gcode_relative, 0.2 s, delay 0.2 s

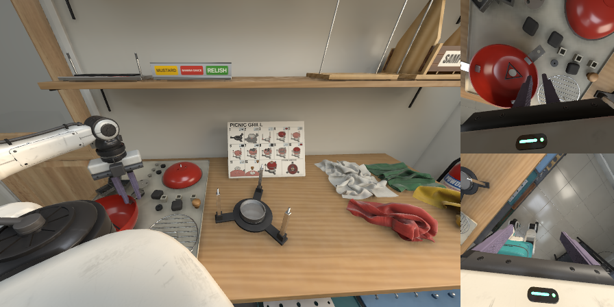R 336 -161 1258, 0 0 -100, 0 -100 0, 128. L 116 597 974, 0 -1 -100, 99 -14 0, 27. Base. Head 50 30. Camera 128 69 1381, 56 66 -50, 77 -64 0

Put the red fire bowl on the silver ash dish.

T2 G91 G1 X0.4 Y-0.6 Z-13.2 A0.3 B-0.3 C0.5 S26.5
